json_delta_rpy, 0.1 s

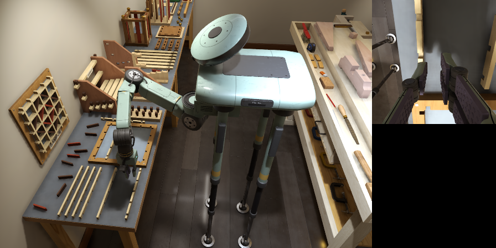R 510 255 70, 0 -1 -100, 100 0 0, 18. Base. Camera 146 1031 1133, 9 -73 -68, -99 -11 -1

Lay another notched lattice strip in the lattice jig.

{"arm": {"position": {"x": -5.4, "y": 9.0, "z": -3.4}}}
